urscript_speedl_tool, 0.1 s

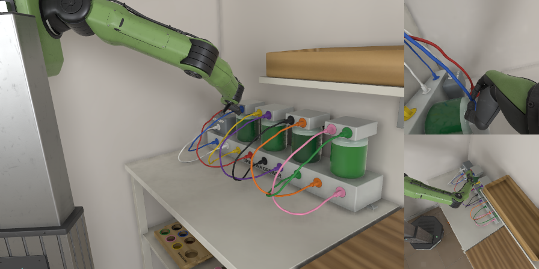R 129 278 1271, 47 69 55, -49 -31 81, 0, tips 19 34 105, 20 54 107, 7 44 71, -10 41 63. Base. Camera 508, -2 28 96, 100 6 0

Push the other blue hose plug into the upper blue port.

speedl(in_tool([-0.016, -0.003, 0.025, -0.19, 0.00, 0.19]), a=5)
rq_move(255)
set_thumb([0.000, 0.000, 0.000])
set_index([0.000, 0.000, 0.000])
set_middle([0.000, 0.000, -0.010])
set_ring([0.000, 0.000, 0.000])
set_base([0.000, 0.000, 0.00])
